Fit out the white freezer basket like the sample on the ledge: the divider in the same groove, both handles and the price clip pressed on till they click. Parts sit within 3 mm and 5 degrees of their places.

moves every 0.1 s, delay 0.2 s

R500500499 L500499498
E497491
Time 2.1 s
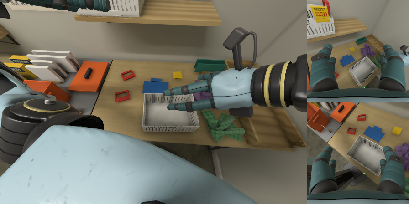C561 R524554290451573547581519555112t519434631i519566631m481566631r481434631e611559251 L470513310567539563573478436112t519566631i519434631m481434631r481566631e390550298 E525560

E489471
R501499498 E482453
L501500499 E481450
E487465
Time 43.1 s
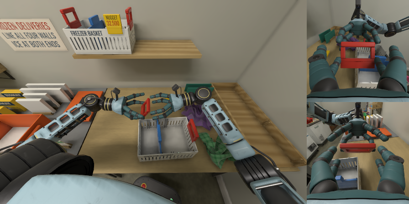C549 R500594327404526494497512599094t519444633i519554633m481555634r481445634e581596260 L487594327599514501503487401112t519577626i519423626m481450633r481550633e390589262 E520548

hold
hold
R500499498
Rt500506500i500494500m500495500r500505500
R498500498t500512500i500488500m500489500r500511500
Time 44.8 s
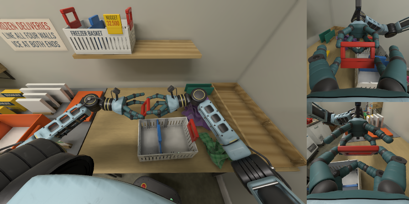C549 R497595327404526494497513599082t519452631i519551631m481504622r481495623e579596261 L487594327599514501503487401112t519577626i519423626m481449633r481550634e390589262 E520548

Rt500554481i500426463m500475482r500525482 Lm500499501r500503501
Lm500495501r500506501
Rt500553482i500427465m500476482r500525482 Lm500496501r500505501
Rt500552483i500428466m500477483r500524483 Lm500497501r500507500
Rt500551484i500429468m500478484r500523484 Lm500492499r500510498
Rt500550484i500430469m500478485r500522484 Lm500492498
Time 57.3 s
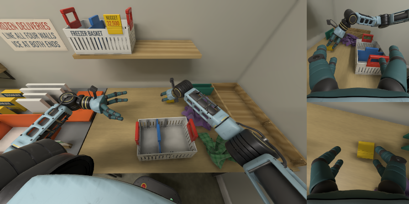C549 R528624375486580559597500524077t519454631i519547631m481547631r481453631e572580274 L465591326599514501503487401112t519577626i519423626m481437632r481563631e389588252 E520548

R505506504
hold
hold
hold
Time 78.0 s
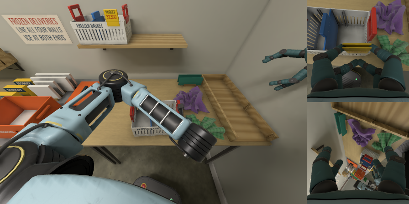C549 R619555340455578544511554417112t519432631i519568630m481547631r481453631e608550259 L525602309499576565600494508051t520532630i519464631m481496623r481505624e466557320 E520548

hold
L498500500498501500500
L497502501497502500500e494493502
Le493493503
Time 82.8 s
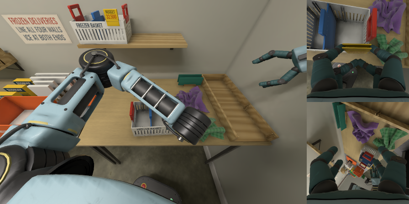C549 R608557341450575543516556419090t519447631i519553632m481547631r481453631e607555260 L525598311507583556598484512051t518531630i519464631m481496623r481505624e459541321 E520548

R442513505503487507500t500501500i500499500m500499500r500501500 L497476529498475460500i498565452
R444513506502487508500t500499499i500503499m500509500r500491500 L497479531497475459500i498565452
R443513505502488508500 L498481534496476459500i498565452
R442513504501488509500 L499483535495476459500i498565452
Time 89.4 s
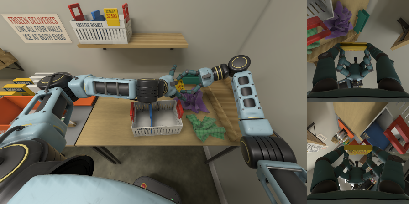C549 R535578349414549512528567431058t519464632i519538632m481529632r481471632e581580271 L528576347559544568471433568054t519525638i519455636m481419624r481580624e420558318 E520548

Rt500545479i500440464m500452463r500548463
Rt500547475i500437455m500455460r500545460
Rt500549474i500436452m500466469r500534469
Rt499548475m500467470r500533470
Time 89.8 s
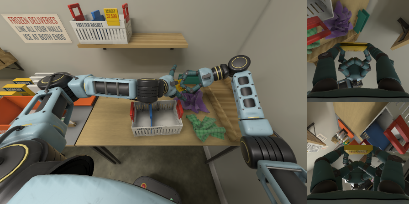C549 R535578349413549512528567431053t519467630i519536631m481505623r481495623e581580271 L528576347559544568471433568054t518525638i519455636m481419624r481580624e420558318 E520548

hold
Lt500504499i500501500
Lt500529495
Lt500531495i500500499
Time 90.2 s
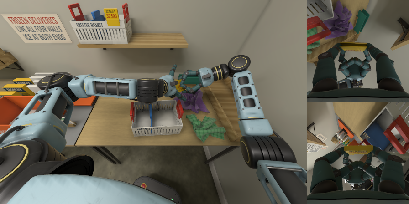C549 R535578349414549512528567431052t518468630i519536631m481505623r481496623e581580271 L528576347559544568471433568054t518525638i519455636m481419624r481580624e420558318 E520548

Lt500530492i500500497
Lt500518494i500497497
Lt500507497i500498497
Lt500501500i500502498
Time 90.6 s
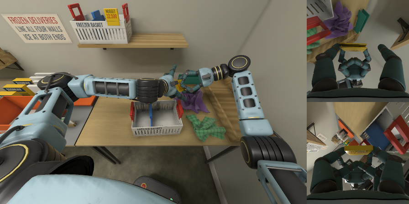C549 R535578349413549512528567431052t518468630i519536631m481505623r481496623e581580271 L528576347559543568470433568089t518557632i519452635m481419624r481580624e420558318 E520548

Lt500497501i500504500
Li500503502
Li500506504
Li500510505
Li500511504
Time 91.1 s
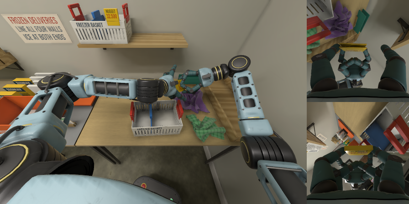C549 R535578349413549512528567431052t517468630i519536631m481505623r481496623e581580271 L528576347559543568470433568092t518560631i519452633m481419624r481580624e420558318 E520548

Li500512503
Li500511501
L500499498i500509499
L497498492i500499497
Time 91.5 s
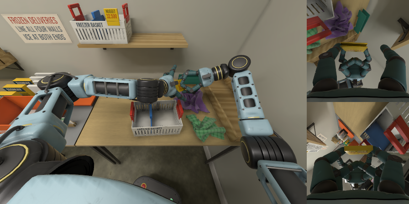C549 R535578349413549512528567431052t518468630i519536631m481505623r481496623e581580271 L528576347559544568471433568088t518559631i519455637m481419624r481580624e420558318 E520548

L494498485i500492495
L492498479i500490495
R500500498501500499500 L491498477t500497500i500495496
R499502494506500495500 L490498480500501502500t500493500i500501498
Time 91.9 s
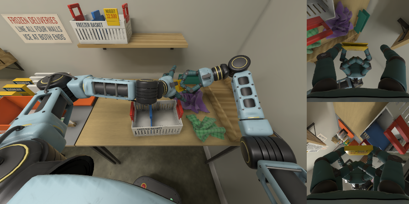C549 R535578349413549512528567431052t518468630i519536631m481505623r481496623e581580271 L527576345559543568470433568088t518559631i519455635m481419624r481580624e419558317 E520548

R498504489512500489500 L486497485499502505500t500491500
R497505483519500481500 L475496495498505512500t500492500i500503500
R494505479523498474500 L463495504496509518500
R489505474524495468500 L453496515494513522500t500497500i500501500
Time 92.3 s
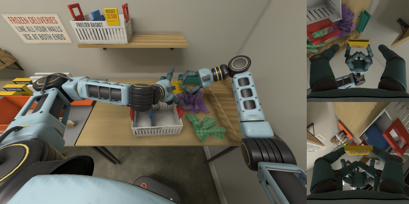C549 R535579348416553515532569435052t517468630i519536631m481505623r481496623e582582269 L523575338558545568473432568086t518553631i519451631m481419624r481580624e417558316 E520548

R483505470523493465500i499436452 L449498521491516522500
R480507465521490464500i499436452e507500495 L449501524491516518500e463486469
R478511461520488464500i499436452e511496495 L451502522491516513500
R480515457520487464500i498436452 L454503517493515508500
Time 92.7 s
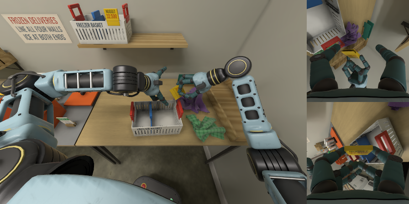C549 R532582340438573530559568457052t517468630i519536631m481505623r481496623e587586265 L508575343554562557499433575080t518548631i519452631m481419624r481580624e403552308 E520548

R482519455519486464500i498436452 L455504513495514504500
R486523454518486464500i498436452 L456504509497513501500
R490527455517487464500i498436452 L456503506499513500500
R495529460515489467500i498436452 L456502504501512499500
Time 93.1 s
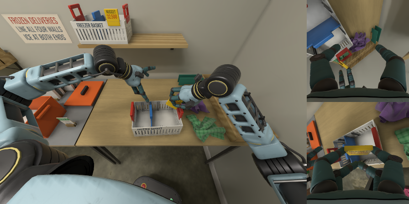C549 R526587326469584544589542482052t517468630i519536631m481505623r481496623e591585263 L492577349555573540521442579079t518548631i519453631m481419624r481580624e393550297 E520548

R499528466513492472500i498436452 L457501503502511499500
R502524475509495480500i498436452 L459501503502510500500
R503519483506497487500i498436452 L463500503502509501500
R503511491503498493500i498436452 L475500502501507502500
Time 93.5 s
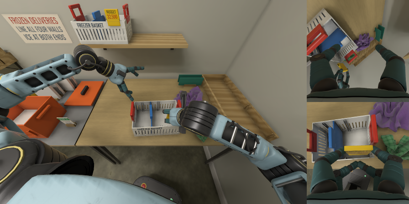C549 R524597313497581558600504500052t517468630i519536631m481505623r481496623e593585262 L476578352561573532531441575079t518548631i519453631m481419624r481580624e385550285 E520548

R501505496i498436452
Ri498436452 L497500499500501501500
Ri498436452
Ri498436452
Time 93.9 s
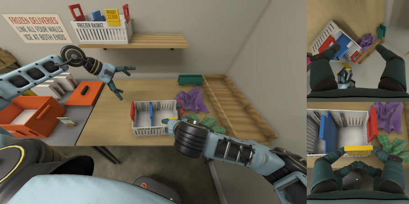C549 R525602309505578563600492503052t517468630i519536631m481505623r481496623e593585262 L466578353563573527538441571079t518548631i519453631m481419624r481580624e383550280 E520548

Ri498436452
Ri498436452 L501499499
R501501499501500500500i498436452
R501503498503500500500i497436452
R500504498i497436452
R500502498502500500500i497436452
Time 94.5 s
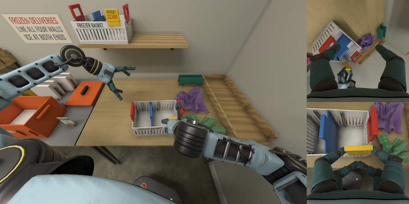C549 R525602309505578563600492503052t517468630i519536631m481505623r481496623e593585262 L466578353563573527538441571079t518548631i519453631m481419624r481580624e383550280 E520548

Ri497436452
Ri497436452
R501500498i497436452
Ri497436452e503497500
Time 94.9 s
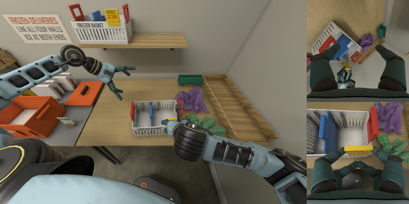C549 R525603309505576565600492502052t517468630i519536631m481505623r481496623e594586261 L466578353563573527538441571079t518548631i519453631m481419624r481580624e383550280 E520548

Ri497436452
Ri497436452
Ri497436452
R501499499501500500500i497436452
Rt501547476i497436452
R501501499501500499500i497436452
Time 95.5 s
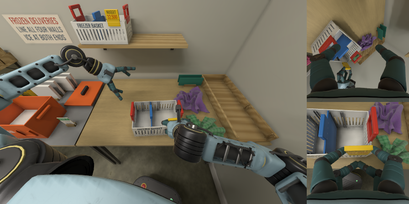C549 R525604309505576565600492503052t517468630i519536631m481505623r481496623e594585261 L466578353563573527538441571079t518548631i519453631m481419624r481580624e383550280 E520548

R501503499501500499500i497436452
R501504499i497436452
R501505499i497436452
R501506499i497436451
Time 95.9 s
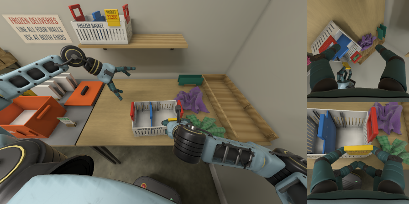C549 R525604309505575566600491502052t518468630i519536631m481505623r481496623e594585261 L466578353563573527538441571079t518548631i519453631m481419624r481580624e383550280 E520548

R500506499i496436451
R500506499i496436451
R500505499i496436451
R500505499i496436451
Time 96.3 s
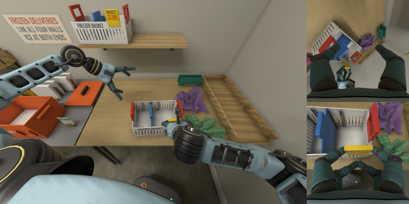C549 R525607309505575566600491502052t518468630i519536631m481505623r481496623e594586260 L466578353563573527538441571079t518548631i519453631m481419624r481580624e383550280 E520548

R499504498i496436451
R498503498500500502500i496436451
R499502499500500504500i496436451
R501502499500500506500i496436451
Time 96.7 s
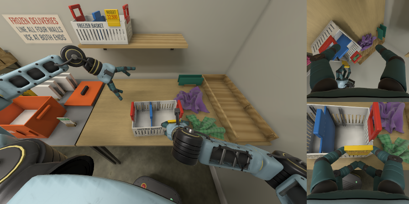C549 R525608309505575566600491502052t518468630i519536631m481505623r481496623e594587260 L466578353563573527538441571079t518548631i519453631m481419624r481580624e383550280 E520548

R503502499500500506500i496436451
R503502499i496436451
R502501499500500502500i496436451
Ri496436451
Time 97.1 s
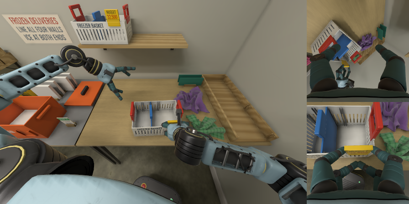C549 R525609309501575566600497502052t518468630i519536631m481505623r481496623e596588257 L466578353563573527538441571079t518548631i519453631m481419624r481580624e383550280 E520548

Ri496436451
Ri496436451
Ri496436451
R501503498i496436451
R501509498i496436451
R501513498i496436451e500510492
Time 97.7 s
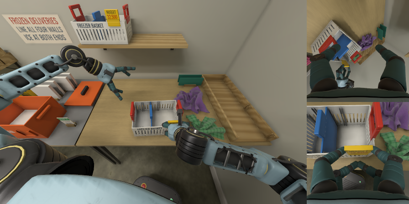C549 R525610309500575566600498502052t518468630i519536631m481505623r481496623e597588256 L466578353563573527538441571079t518548631i519453631m481419624r481580624e383550280 E520548

R501517499i496436451e499513490
R501517499t500548474i500436452e498513491
hold
R502509500
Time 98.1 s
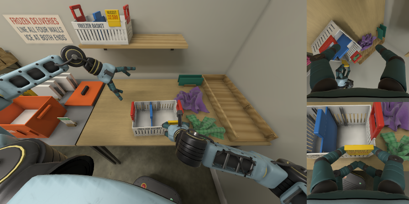C548 R525611309500574567600498503052t519469629i519537631m481505623r481496623e597590255 L466578353563573527538441571079t518548631i519453631m481419624r481580624e383550281 E520548

R502502500t499546476i500434453
R502496500
R502493499
R502492499
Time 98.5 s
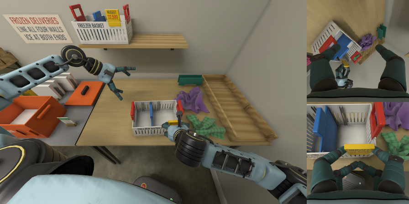C549 R525611309500574567600498503052t520469629i519537631m481505623r481496623e597591254 L466578353563573527538441571079t518548631i519453631m481419624r481580624e383550281 E520548

hold
R500495498
hold
hold
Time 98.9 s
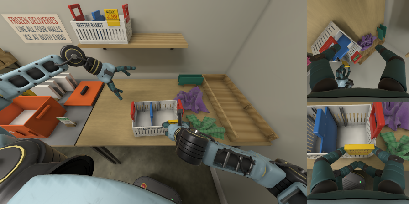C549 R525609309500576566600498502052t519469629i519537631m481505623r481496623e596591255 L466578353563573527538441571079t518548631i519453631m481419624r481580624e383550280 E520548

hold
hold
R500502498t500537485i500443471m500473479r500527479
R500505498t500514497i500477496m500490494r500510494
R500505498t500499500i500501500m500501500r500499500
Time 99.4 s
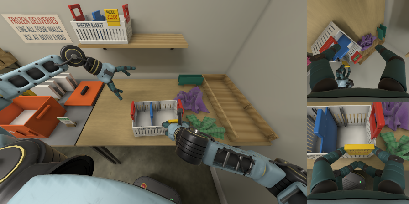C549 R525609309500576566600498502052t519469629i519537631m481505623r481496623e596591255 L466578353563573527538441571079t518548631i519453631m481419624r481580624e383550280 E520548

Rt500497500i500503500m500503500r500497500
R501501499t500495500i500504500m500504500r500496500
Rt500482501i500515500m500530506r500470506
Rt500484502i500515500m500533507r500467507
